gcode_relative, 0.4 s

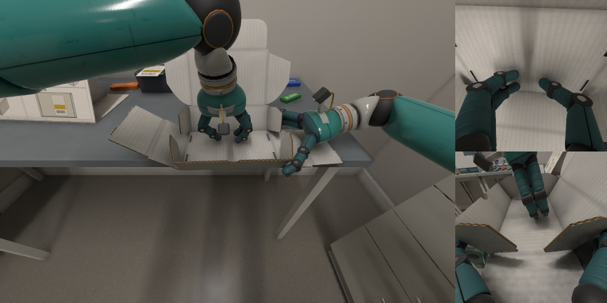R 466 -96 785, -3 95 -32, 100 3 -2, 126, tips 0 -102 125, 12 102 129, -12 101 129. L 484 3 780, 27 -7 -96, -1 100 -8, 31, tips 0 21 143, 12 -27 145, -12 -26 146. Base. Head 0 45. Camera 188 0 1019, 71 0 -70, 0 -100 0

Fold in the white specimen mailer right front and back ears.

T1 G91 G1 X-3.5 Y-0.8 Z0.9 A0.0 B0.7 C0.1 S126.1
T2 G91 G1 X0.0 Y0.0 Z0.0 A0.0 B0.0 C0.0 S35.3
